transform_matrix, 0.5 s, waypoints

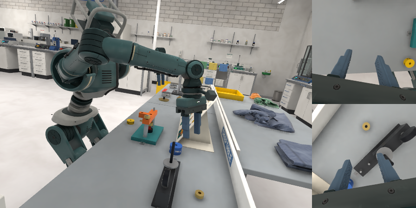R 585 -313 196, 17 -10 -98, -55 -83 -1, 51. L 336 329 234, 17 -5 -99, -25 -97 0, 48. Base. Camera 571 -902 448, -19 94 -28, 97 23 11
right matrix: 0.816 -0.552 0.170 0.585 -0.542 -0.834 -0.105 -0.313 0.200 -0.007 -0.980 0.196; gripper: 0.051
left matrix: 0.953 -0.254 0.165 0.336 -0.250 -0.967 -0.045 0.329 0.171 0.002 -0.985 0.234; gripper: 0.048
base: 0.000 0.000 0.000

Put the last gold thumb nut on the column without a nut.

right matrix: 0.869 -0.434 0.236 0.641 -0.421 -0.901 -0.107 -0.372 0.259 -0.006 -0.966 0.121
left matrix: 0.953 -0.251 0.171 0.336 -0.248 -0.968 -0.044 0.328 0.177 0.000 -0.984 0.234
base: -0.001 0.000 0.000
